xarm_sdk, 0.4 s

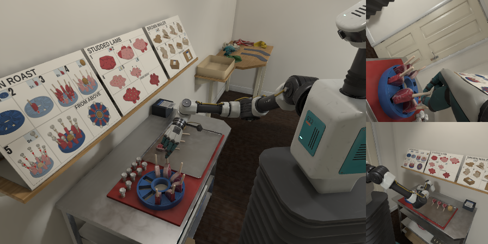R 464 -339 149, 48 31 -82, 10 91 40, 0, tips 15 36 124, 16 56 126, 7 44 67, -10 41 59, -22 40 54. Base. Camera 507 515 884, -11 -83 -54, -99 11 3
arm.set_servo_cartesian([463.7, -339.4, 148.7, 153.7, 24.1, 162.4])
arm.set_gripper_position(0)
arm.move_thumb(15.3, 35.6, 124.0)
arm.move_index(16.0, 55.5, 126.0)
arm.move_middle(6.8, 43.8, 67.3)
arm.move_ring(-9.8, 41.2, 59.3)
arm.move_little(-21.5, 40.0, 53.7)
base.move(0.0, 0.0, 0.0)

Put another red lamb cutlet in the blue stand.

arm.set_servo_cartesian([449.4, -338.0, 130.7, 153.8, 24.1, 162.4])
arm.move_thumb(16.2, 41.3, 122.3)
arm.move_index(16.5, 49.5, 124.0)
arm.move_middle(6.8, 43.8, 67.4)
arm.move_ring(-9.9, 41.3, 59.2)
arm.move_little(-21.3, 40.0, 53.6)
base.move(0.2, -0.1, 0.0)
